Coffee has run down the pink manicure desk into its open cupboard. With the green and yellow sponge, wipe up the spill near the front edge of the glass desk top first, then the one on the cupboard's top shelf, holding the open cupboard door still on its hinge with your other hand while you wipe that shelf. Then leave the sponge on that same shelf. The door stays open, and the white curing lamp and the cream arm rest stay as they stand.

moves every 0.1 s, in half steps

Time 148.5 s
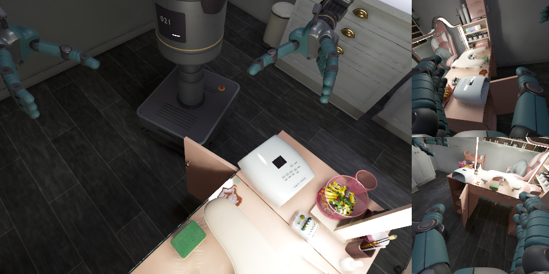C558 R399628375582533453455486412202t500381732i537616735m500616735r463616735e340515488 L569622382444516418423527558202t500620732i537383734m500383734r463383734e622497446

R500496503 L500496503t500499500i500501500m500501500r500501500
L499496502t500494500i500506500m500506500r500506500
L497498498504502498500t500488500i500512500m500512500r500512500
R498498503 L490498490510504497500t500489500i500512500m500512500r500512500
L486498482515508497500t500491500i500511500m500511500r500511500
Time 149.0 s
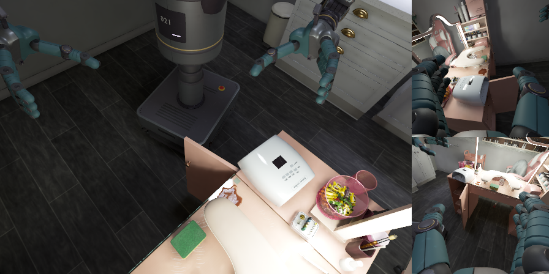C558 R399628375582533453455486412202t500381732i537616735m500616735r463616735e340515488 L569622381443519420424525560185t500609732i537395735m500395735r463395735e620495445

L480500471522510497500t500493500i500511500m500511500r500511500
L477500464527512495500t500494500i500511500m500511500r500511500
L471500459531514494500t500494500i500511500m500511500r500511500
L466500456533514490500t500493500i500511500m500511500r500511500
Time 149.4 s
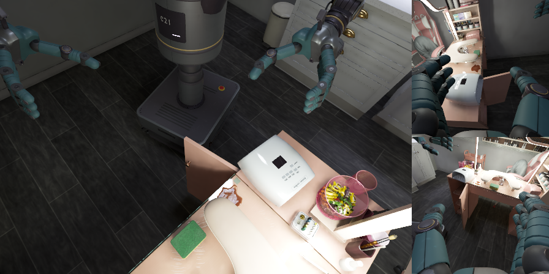C558 R399628375582533453455486412202t500381732i537616735m500616735r463616735e340515488 L564624374437534430430514570164t500601733i537409735m500409735r463409735e610484441

L462500452534514489500t500492500i500511500m500511500r500511500
L457500451536512487500t500491499i500511500m500511500r500511500
L454502448534510486500t500491499i500512500m500512500r500512500
L449504445532508485500t500490499i500512500m500512500r500512500
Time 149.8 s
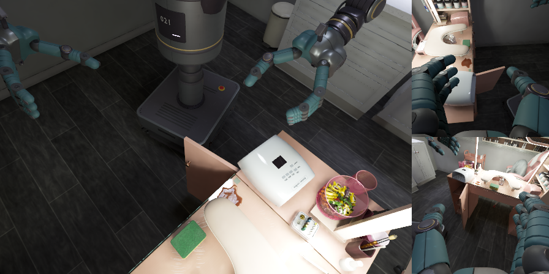C558 R398628375582533453455486412202t500381732i537616735m500616735r463616735e340515488 L555626364433554449438499579140t500591732i537423735m500423735r463423735e596472437

L445504441531504484500t500490500i500512500m500512500r500512500
L440506437531502481500t500489500i500511500m500511500r500511500
L436508436526500480500t500489500i500505500m500505500r500505500
L434512432522498479500t500488500i500504500m500504500r500504500
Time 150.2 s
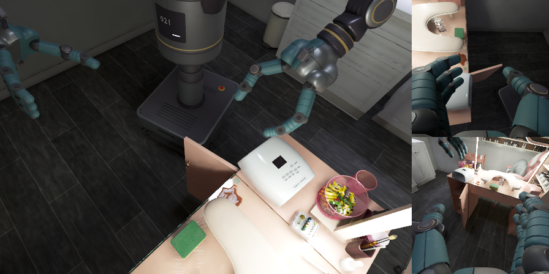C558 R398628375582533453455486412202t500381732i537616735m500616735r463616735e340515488 L542630351439571466440488579115t500579732i537436735m500436735r463436735e584468431

L433516434519494479500t500489500
L431518433516492480500t500489500
L431520433510490477500t500496500i500504500m500504500r500503500e443508452
L433522434505488478500i500501500m500501500r500501500
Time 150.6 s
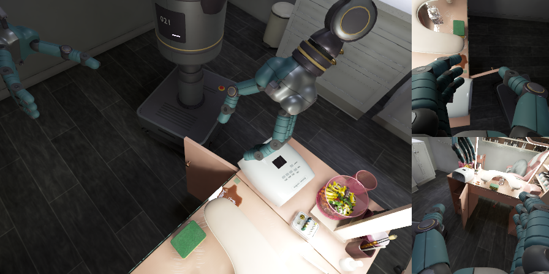C558 R398628375582533453455486412202t500381732i537616735m500616735r463616735e340515488 L529635336451583474435486575101t500567732i537438735m500438735r463438735e572469421

L433526437501484480500t500498500i500501500m500501500r500501500
L434530438498482480500i500499500m500499500r500499500
L434532438495480481500
L435532441491478480500
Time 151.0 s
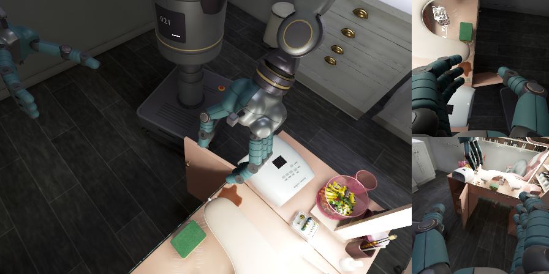C558 R398628375582533453455486412202t500381732i537616735m500616735r463616735e340515489 L516642322467589470426495567099t500566732i537439735m500439735r463438735e556472410

L435532446488476480500t500499500
L439530452485472480500
L443526460484470482500
R500496503 L445524467482470484500
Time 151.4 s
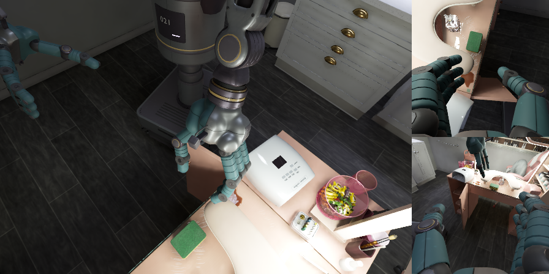C558 R398628375582533453455486412202t500381732i537616735m500616735r463616735e340515489 L503649309485589458415510551099t500566732i537438735m500438735r463438735e536476402

L451520472481468485500
L456516475481468485500
L458514479482468488500e428544468
L462512483482468488500
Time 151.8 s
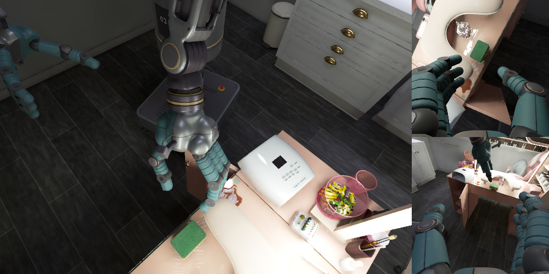C558 R398628375582533453455486412202t500381732i537616735m500616735r463616735e340515489 L493652302505584445407524528099t500566732i537438735m500438735r463438735e520482397

L468512485482468491500
L466510485482468491500
L470510486482468491500
L469510488482468494500
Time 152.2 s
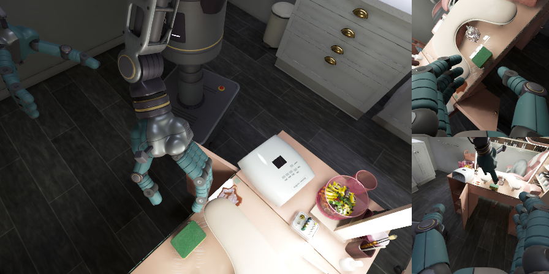C558 R398628375582533453455486412202t500381732i537616735m500616735r463616735e340515489 L486654298524575439405532502099t500565732i537438735m500438735r463438735e504491393

L472514488482466494500
L472514488482466494500
L473516489482468494500
L475518490482468496500
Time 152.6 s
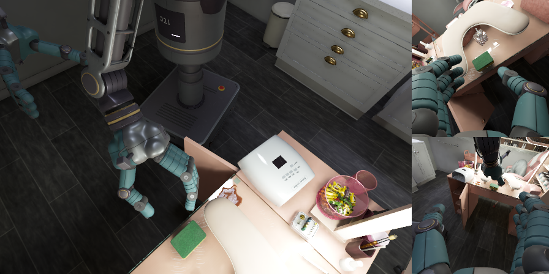C558 R398628375582533453455486412202t500381732i537616735m500616735r463616735e340515489 L481657294543566439410534474099t500566732i537438735m500438735r463438735e488505391

L476518491482468496500
L475516493482470496500
L477514494485474496500
L482510496487478497500
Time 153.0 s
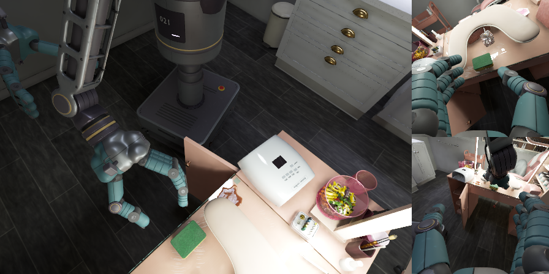C558 R398628375582533453455486412202t500381732i537616735m500616735r463616735e340515489 L476660293559558444420533450099t500565732i537438735m500438735r463438735e476521390

L488506496488484498500
L494502498491492498500
L497500500496496499500
hold
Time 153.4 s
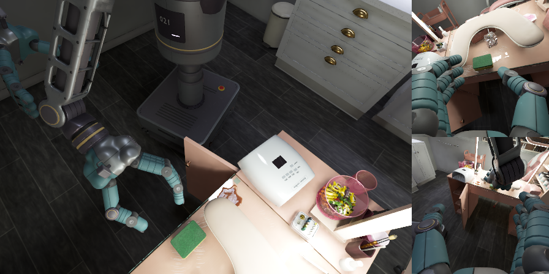C558 R398628375582533453455486412202t500381732i537616735m500616735r463616735e340515489 L474662292565554447426531441099t500566732i537438735m500438735r463438735e471529390

hold
L503496500499502502500
hold
hold
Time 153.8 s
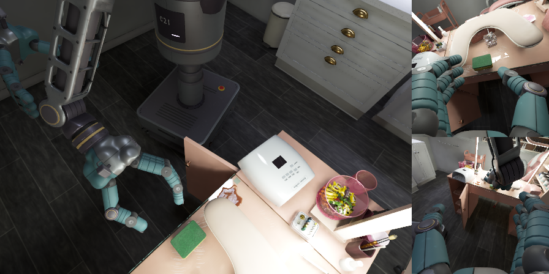C558 R398628375582533453455486412202t500381732i537616735m500616735r463616735e340515489 L474661292564554446425530441099t500566732i537438735m500438735r463438735e471529390

hold
hold
hold
L505496504
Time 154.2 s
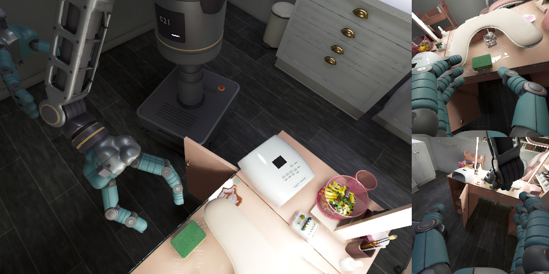C558 R398628375582533453455486412202t500381732i537616735m500616735r463616735e340515489 L474661292564554446425530441099t500566732i537438735m500438735r463438735e471529390

L505494504
hold
hold
hold
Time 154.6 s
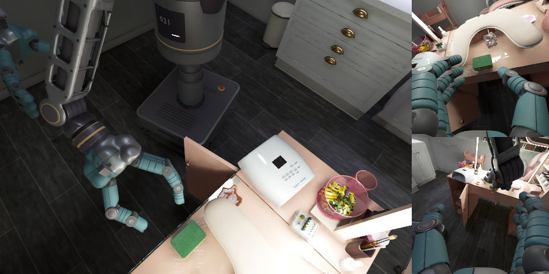C558 R398628375582533453455486412202t500381732i537616735m500616735r463616735e340515489 L474661292564554446425530441099t500566732i537438735m500438735r463438735e471528390

L508508496498500499500
L513518490498498496500
L525538479496498492500
L532550469493498489500
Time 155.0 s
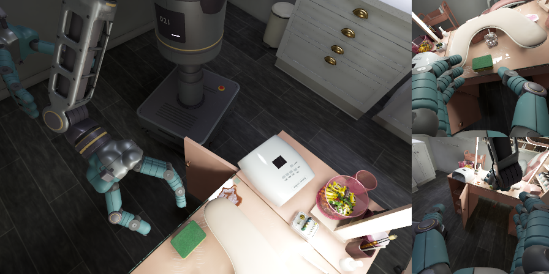C558 R398628375582533453455486412202t500381732i537616735m500616735r463616735e340515489 L476665290567552447427531440099t500566732i537438735m500438735r463438735e470535389

L539558467492500488500
L537552466490500490500
L536540470
L535530475495502496500
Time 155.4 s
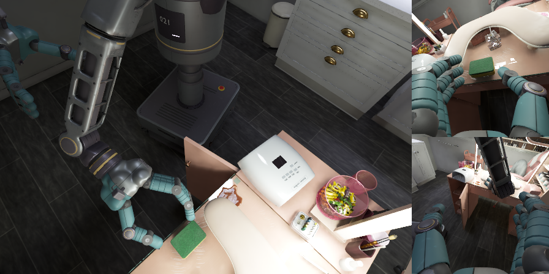C558 R398628375582533453455486412202t500381732i537616735m500616735r463616735e340515489 L484677283572545446431534436099t500566732i537438735m500438735r463438735e469554388

L531520476
L528516481
L522508485
L513506493
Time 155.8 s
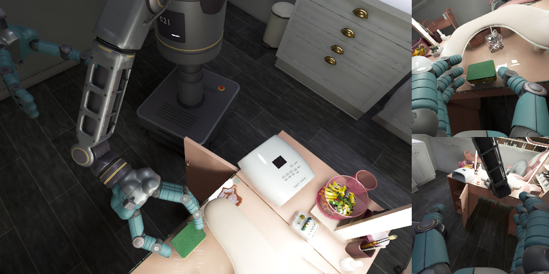C558 R398628375582533453455486412202t500381732i537616735m500616735r463616735e340515489 L489681278572543445431534436099t500566732i537438735m500438735r463438735e472559386

L507502498
hold
hold
hold
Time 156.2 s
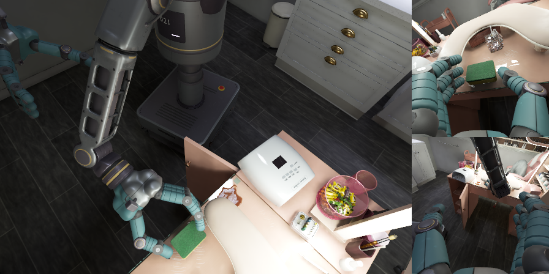C558 R398628375582533453455486412202t500381732i537616735m500616735r463616735e340515489 L490682278571543445430534437099t500566732i537438735m500438735r463438735e472560386

L507500495
L510504490t500497500i500503500m500503500r500503500
L513506490t500492500i500508500m500508500r500508500
L508504493500502500500t500488500i500512500m500512500r500512500
